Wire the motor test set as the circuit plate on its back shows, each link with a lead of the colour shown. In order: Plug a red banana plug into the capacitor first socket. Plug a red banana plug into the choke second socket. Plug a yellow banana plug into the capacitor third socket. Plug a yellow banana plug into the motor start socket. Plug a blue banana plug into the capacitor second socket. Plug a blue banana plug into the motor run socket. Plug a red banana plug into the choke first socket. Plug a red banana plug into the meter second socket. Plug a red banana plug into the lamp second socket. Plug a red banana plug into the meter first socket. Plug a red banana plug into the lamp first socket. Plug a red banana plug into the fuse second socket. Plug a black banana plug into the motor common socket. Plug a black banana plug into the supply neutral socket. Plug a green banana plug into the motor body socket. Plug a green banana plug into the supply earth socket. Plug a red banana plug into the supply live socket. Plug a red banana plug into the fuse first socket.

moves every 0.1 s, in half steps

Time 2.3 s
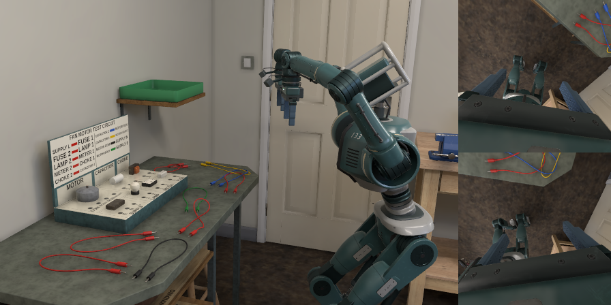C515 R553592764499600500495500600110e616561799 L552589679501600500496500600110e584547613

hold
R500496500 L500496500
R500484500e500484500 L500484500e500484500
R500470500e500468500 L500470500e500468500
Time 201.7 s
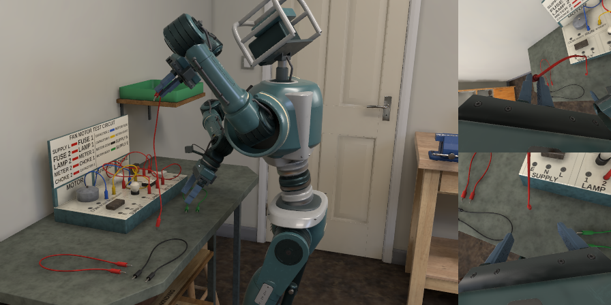C515 R461645635442581488480501598090e482587715 L443556619429565474551573545011e469509560

R488520492499508504500
R476536485494516510500
R465550481491524514500
R462560476489526517500e505556456
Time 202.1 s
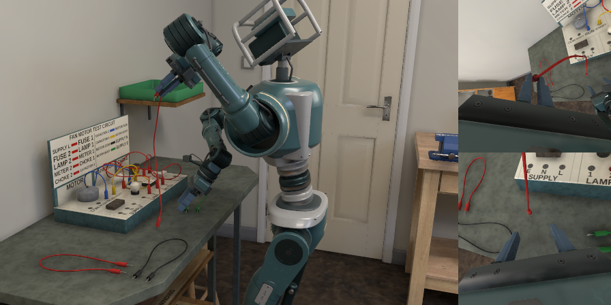C515 R456654632435576493493504600058e482594710 L443556619429565474551573545011e469509560

R458560475489526517500e508554453
R458552478489524515500e509546459
R462544484490520512484
R463530492492512510500
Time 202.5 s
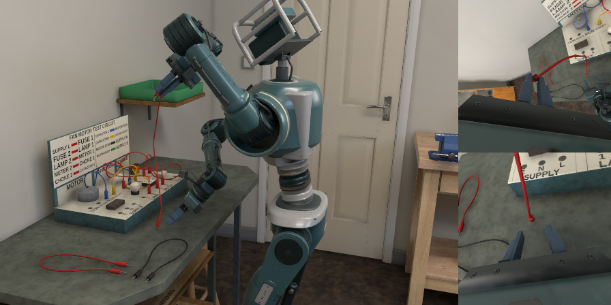C515 R447664627428569499509511599040e484604701 L443556619429565474551573545011e469509560

R466516495495506505500
R467506501
R472502502
R478500503
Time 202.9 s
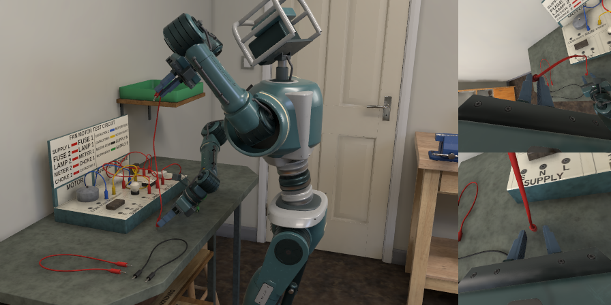C515 R441666627427568499510513599034e484606700 L443556619429565475551573545011e469509560

R488500501
R494500499
hold
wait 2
R502500500
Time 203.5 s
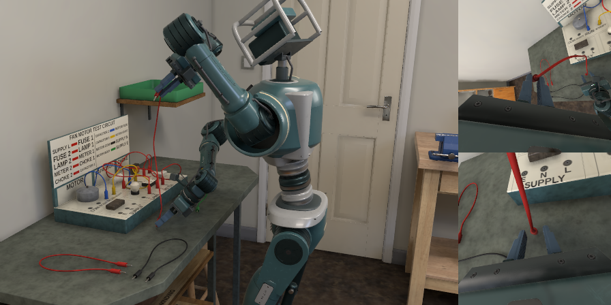C515 R439666627427568499510513599034e484605699 L443556619429565475551573545011e469509560

R502502500500500500466
hold
hold
hold
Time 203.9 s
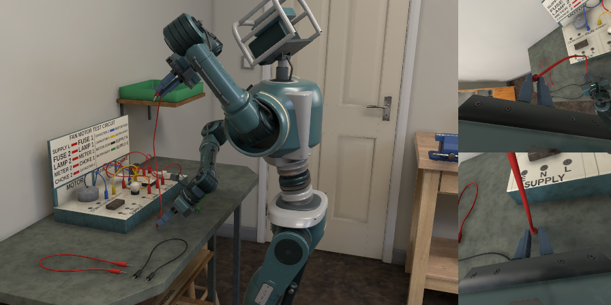C515 R440666627427568499510513599012e484606699 L443556619429565475551573545011e469509560

hold
hold
R500498502e496494499 L500500498
R501490506e495488503 L494494489502500502500
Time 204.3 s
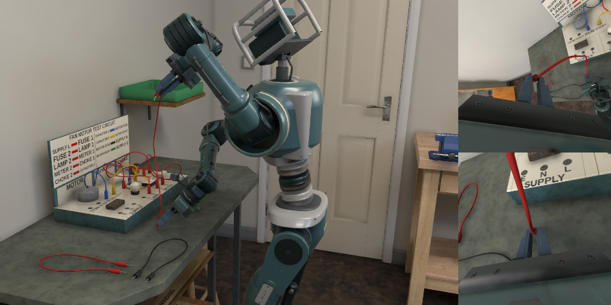C515 R440666627427568499510513599011e484605699 L443556619429565475551573545011e469509560

R500480510 L487488476506498501500
R498464519502502498500 L475482452514498497500
R498450529503502495500 L462484429520496496500
R498440537503502495500e493460541 L452498414523496495500e506560386
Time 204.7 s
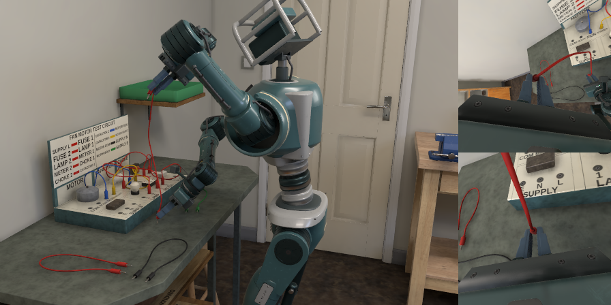C515 R440659631428569500511512599011e483601704 L438553610430568480551568552011e469514546

R498440546503502495500e496454546 L448514413527494494500e510572387
R499438551503502493500e499450551 L447534419529494494500
R500440553502502491500 L450552429529492494500
R498442558502502491500 L452570441531492493500
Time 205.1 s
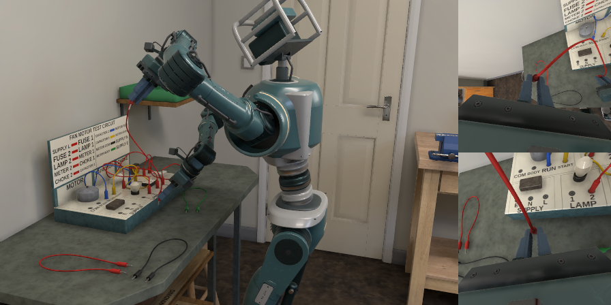C515 R440646641431572502512509599011e483591714 L427559593434575491551553567011e471532524

R499442560503502493500 L454584451533492491500
R499444560505504493500 L459594464531492491500
R499446562505504493500e519454551 L462600476531492491500
R500448564502502491500e525454550 L469602490529492492500
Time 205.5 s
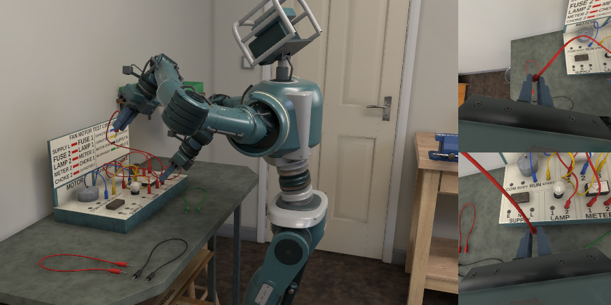C515 R440634654435576505515506599011e487582725 L418578585439579505550533580011e474551512

R498450566502502491500e530456551 L473608500526492490500
R498454566504504491500e532462550 L478610511525494490500
R498458566505504493500e535466548 L479612515525494490500
R500462566505502493500e536466541 L482608518525494490500
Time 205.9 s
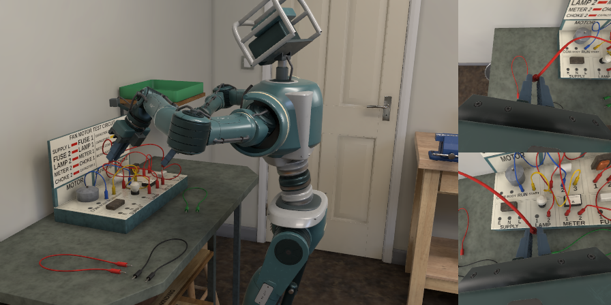C515 R440624668440579508517503599011e494574736 L413602586445582517547514587011e476560509

R499466560503502493500 L486600520523494491500
R500476545503502493500 L489574515515496493500
R500482529 L492544508509498496500
R501494514 L497520505
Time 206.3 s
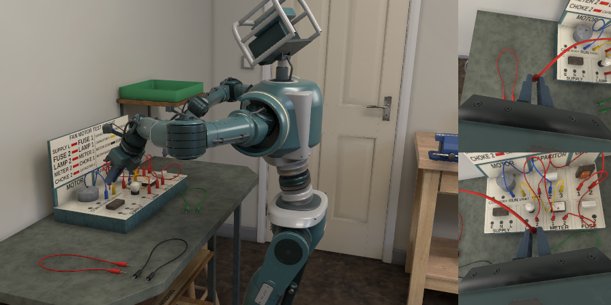C515 R440619677443582510517501598011e500569742 L411617589448582525545501589011e474563510

hold
hold
hold
hold
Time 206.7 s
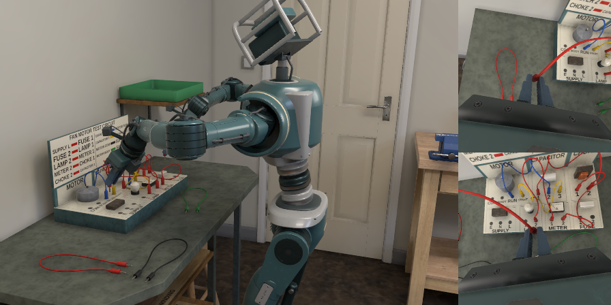C515 R440618678443582510518500598011e500569742 L411619589448582526544500590011e474563510

hold
L500498498
hold
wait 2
R498498511500502498500 L501500516
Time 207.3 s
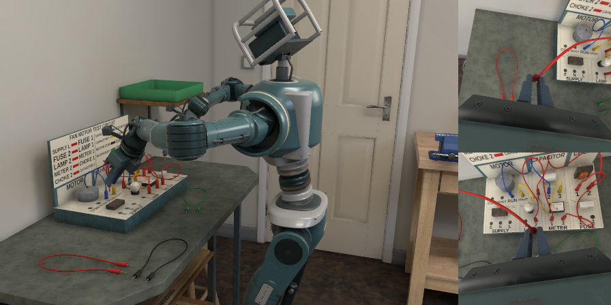C515 R440619678443582510518500598011e500569742 L411618589448582526545500590011e474563510

R500498527 L502500536
R499498549500506500500 L504500567
R498498566500508500500 L508500590
R497498580500508500500 L510502608e417460586
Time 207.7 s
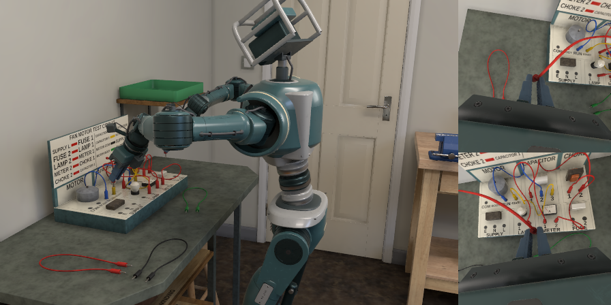C515 R439618687444582512521500598011e506569747 L412618602448582525544500590011e464559518

R497498589500510498500 L509500615e419460598
R498498593500510498500 L509500615e428470602
R496496595500510500500 L509500617e436482608
R498498595500510500500 L510500619502502500500e446484616
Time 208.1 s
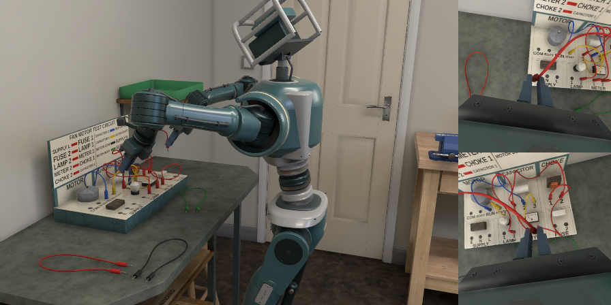C515 R439618706446583516528500596011e518569754 L413619626448582525544500590011e448552540

R498500591500510500500 L509498617e458484614
R499506586500510500500 L509498617
R501512580500510500500 L509500615
R504524563500508500500 L510506608
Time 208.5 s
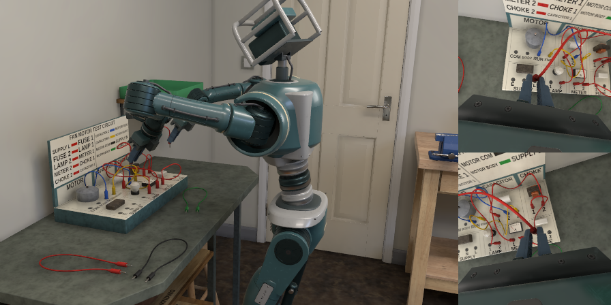C515 R439619725447583519535500594011e529570758 L416619650449582526545500589011e441550565

R504536546500508500500 L509512596e491510598
R506550527 L511526577500502500500e496516585
R508558517502504500500e506512501 L511540559e498524564
R510564508502504500500 L510560537e497534544
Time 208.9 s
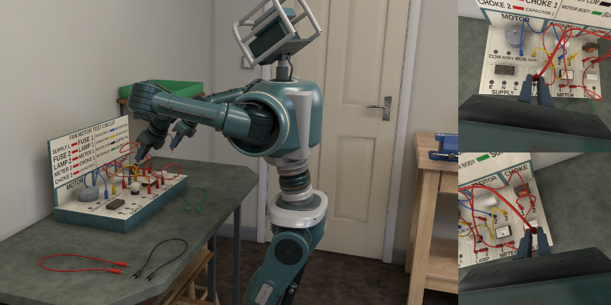C515 R440629732448583522539500592011e532573759 L418624667449582526545500589011e440554582

R509566502500504500500 L511572520e497542533
R508562498 L510580508e497546521
R508554498 L510580500e497544513
R506546499 L507570496
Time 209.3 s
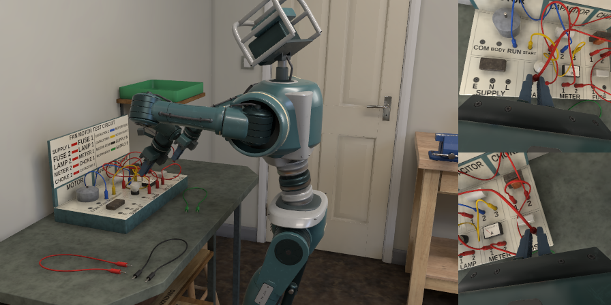C515 R442641732449583522540500592011e531577759 L420640670449582526545500589011e439563588

R504536499500502500500 L505554497
R502522500 L502532500
R500514500500500500500 L500518500
L500508500
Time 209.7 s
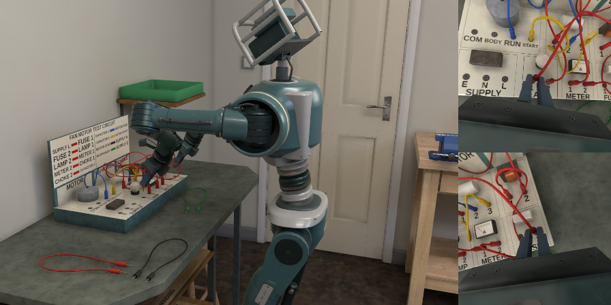C515 R442647732449583523541500591011e531579758 L421648670449582526546500589011e439568589

hold
hold
hold
R500506500 L500506500
R500514500 L500514500500500498500
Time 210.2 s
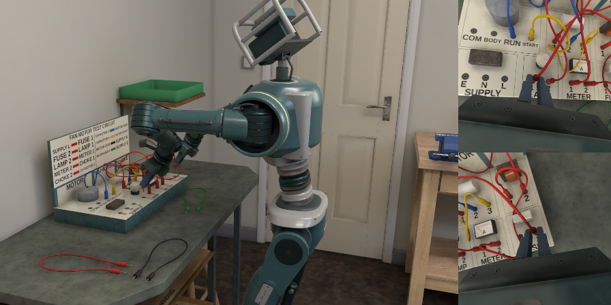C515 R442648732449583523541500591011e531580758 L421649670449582526546500589011e439569589

R500520500 L502520500
R500518500 L500520500
R500514500 L500516500
R500510500 L500510500
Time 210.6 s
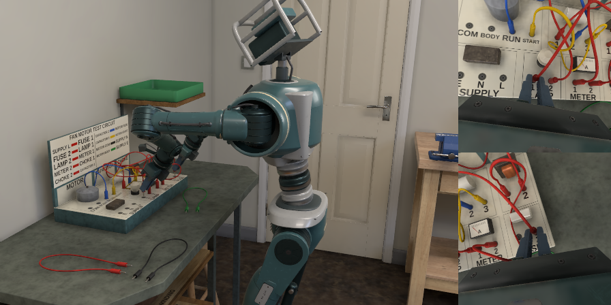C515 R442651732449583523541500591011e530581758 L421653670450582526546500589011e439572590

R500508498 L500506500
R500506498 L500506500
R500506500 L500506500
R500506502 L500506502
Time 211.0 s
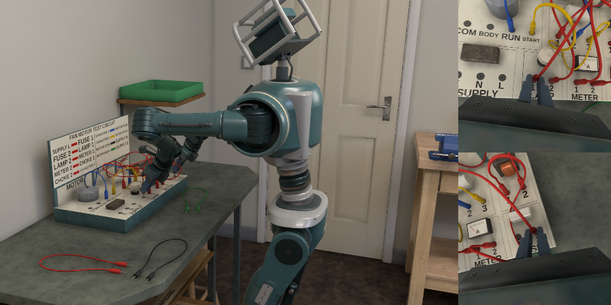C515 R442652732449583523541500591011e530582758 L421654670450582526546500589011e439573590

R500506502 L500506502
R500506500 L502506500
L502504500
hold
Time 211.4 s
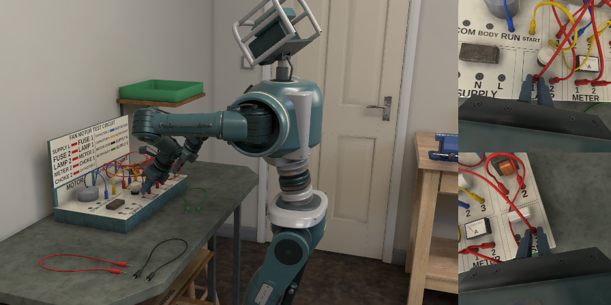C515 R442653732449583523541500591011e530582757 L421655670449582526545500589011e439573590

hold
hold
L502510500
L502516500e501504506
L502522500
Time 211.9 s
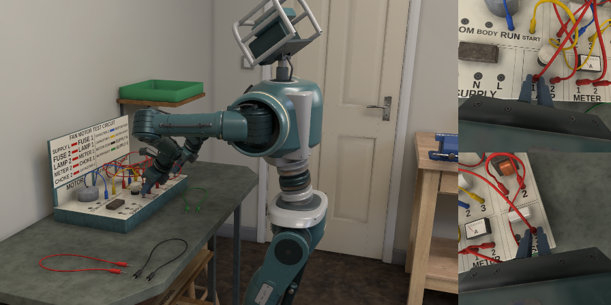C515 R442653732448583523541500591011e530582757 L421656670449582526546500589011e439574591

L502524500
L502526500
L502532500
hold
